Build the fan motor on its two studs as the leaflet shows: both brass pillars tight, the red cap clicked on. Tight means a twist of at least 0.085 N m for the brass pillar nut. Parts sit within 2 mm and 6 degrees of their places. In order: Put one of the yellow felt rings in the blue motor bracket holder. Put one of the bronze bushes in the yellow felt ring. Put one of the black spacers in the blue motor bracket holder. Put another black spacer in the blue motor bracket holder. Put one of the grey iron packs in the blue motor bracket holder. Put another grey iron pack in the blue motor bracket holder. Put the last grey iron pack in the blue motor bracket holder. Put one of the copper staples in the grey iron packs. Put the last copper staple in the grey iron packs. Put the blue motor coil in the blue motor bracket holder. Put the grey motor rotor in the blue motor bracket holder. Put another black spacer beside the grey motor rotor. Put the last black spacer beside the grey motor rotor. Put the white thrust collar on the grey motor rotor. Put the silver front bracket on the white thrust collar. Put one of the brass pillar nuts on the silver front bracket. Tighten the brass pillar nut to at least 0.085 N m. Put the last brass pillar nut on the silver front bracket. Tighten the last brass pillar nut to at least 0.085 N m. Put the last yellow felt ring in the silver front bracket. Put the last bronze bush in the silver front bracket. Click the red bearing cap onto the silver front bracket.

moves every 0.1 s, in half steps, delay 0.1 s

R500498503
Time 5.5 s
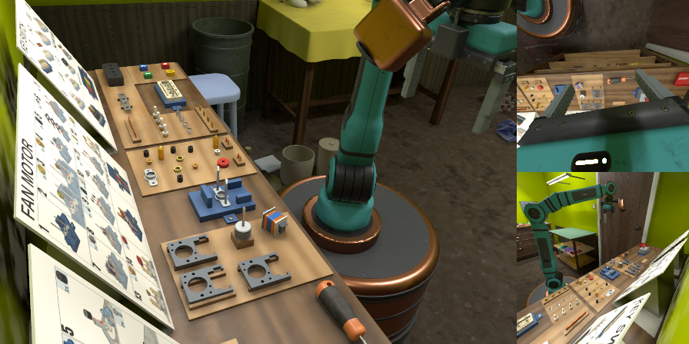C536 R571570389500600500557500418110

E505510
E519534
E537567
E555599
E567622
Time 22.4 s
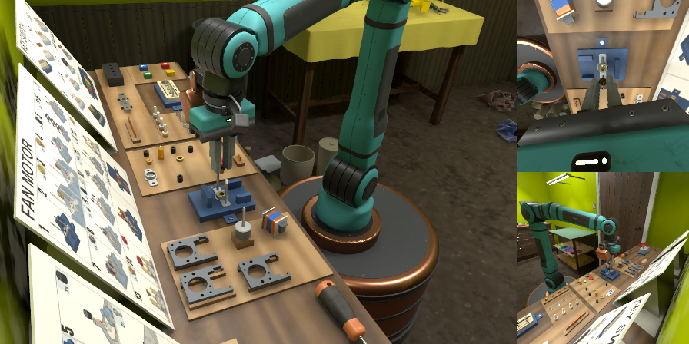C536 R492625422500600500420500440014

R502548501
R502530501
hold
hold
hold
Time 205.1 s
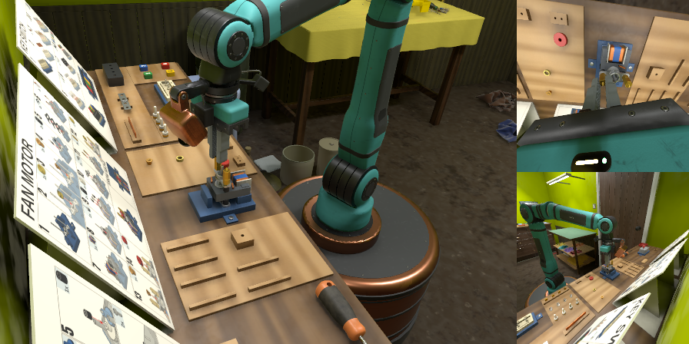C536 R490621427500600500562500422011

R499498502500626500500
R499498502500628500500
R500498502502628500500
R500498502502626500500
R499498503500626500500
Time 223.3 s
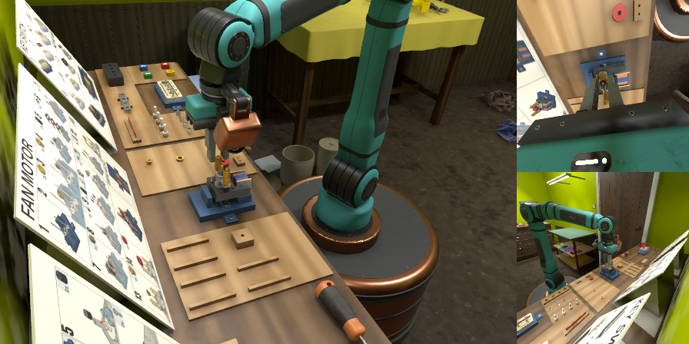C536 R489621427500600500583500556017

R502498501500374500500
R501498502500374500500
R501498502500374500500
R501498502500372500500
R500496502500396500500
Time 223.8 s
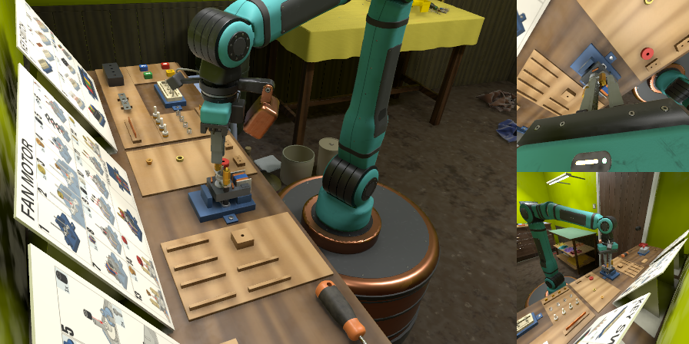C536 R490621427500600500498500600017

R500498502500440500500
R502498501
hold
hold
R501498503500500500483
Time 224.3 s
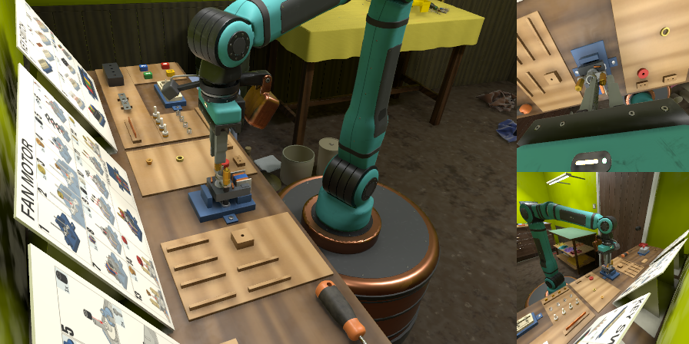C536 R490621427500600500462500592017

hold
hold
hold
R501498503500508500500
R501498503500544500500
R501498503500586500500
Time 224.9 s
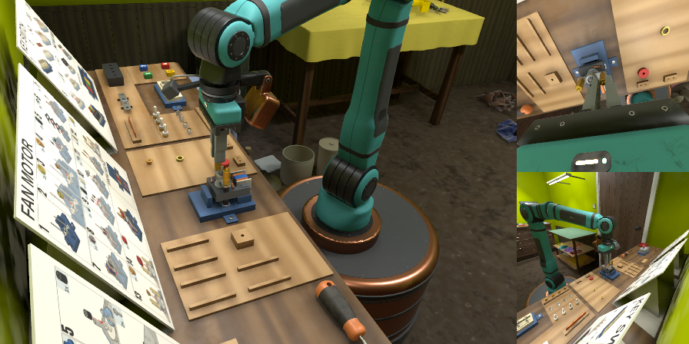C536 R490621427500600500465500594011

R501498503500616500500
R500498502500624500500
R500498502500626500500
R500498502500626500500
R501498502500626500500
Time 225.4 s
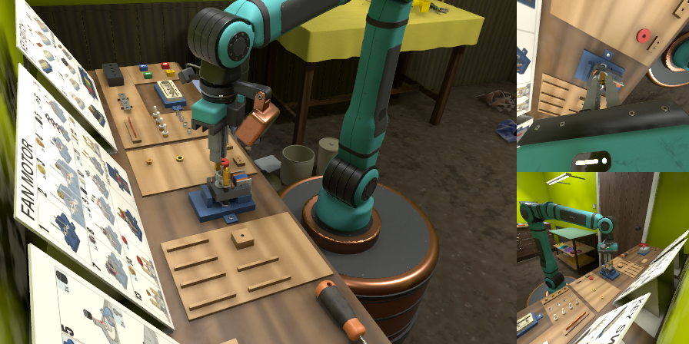C536 R490621427500600500552500585011

R500498503500626500500
R500498503500626500500
R501498503500626500500
R499498502499626502500
R500498502500624502500
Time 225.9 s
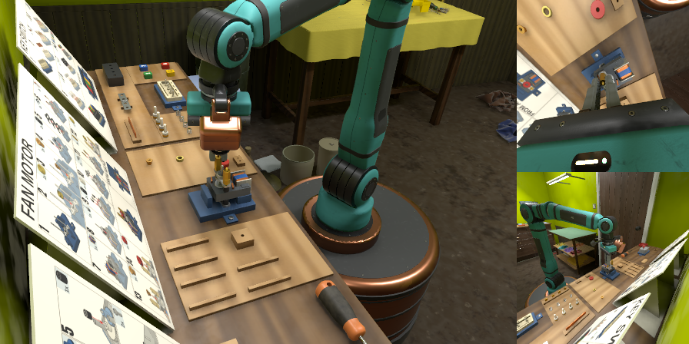C536 R490621427500600500600500502011

R500498502500624502500
R501498502501626502500
R499498503501626502500
R500498503501626502500
R499498502499626502500
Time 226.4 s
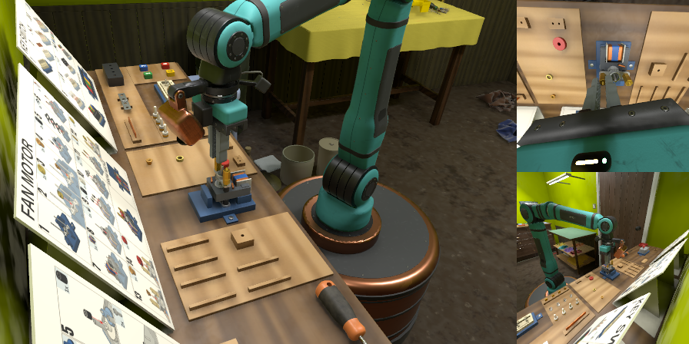C536 R490621427501600500556500417011

R499498502499626502500
R499498502500626500500
R500498502502626500500
R500498502502626500500
R499498503503626501500
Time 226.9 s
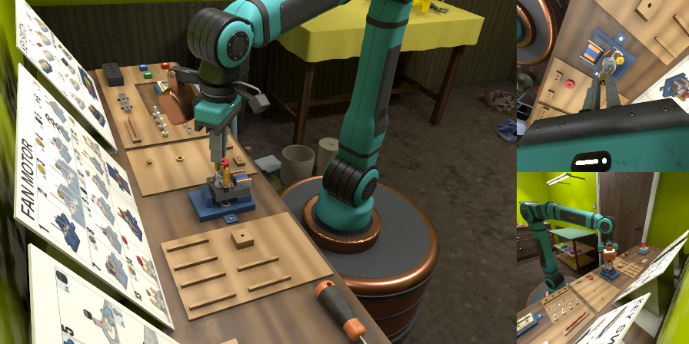C536 R490621427500600499460500408011

R499498503501626502500
R500498503500624500500
R500498503500622500500
R501498503500618500500
R499498502500606500500
